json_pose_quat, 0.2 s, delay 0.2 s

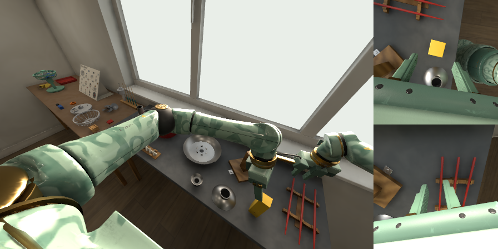R 601 -263 885, 4 2 -100, 6 -100 -1, 30. L 423 -102 955, -8 -34 -94, -97 22 1, 70. Base. Camera 137 39 1395, 67 36 -65, 47 -88 0
{"right": {"position": [0.601, -0.263, 0.885], "rotation": [0.007, -0.999, -0.030, -0.021], "gripper": 0.030}, "left": {"position": [0.423, -0.102, 0.955], "rotation": [0.140, 0.614, -0.769, 0.107], "gripper": 0.070}, "base": [0.000, 0.000, 0.000]}

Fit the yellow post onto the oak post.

{"right": {"position": [0.601, -0.278, 0.841], "rotation": [0.003, -0.995, 0.100, -0.015]}, "left": {"position": [0.420, -0.111, 0.944], "rotation": [0.143, 0.603, -0.777, 0.109]}}
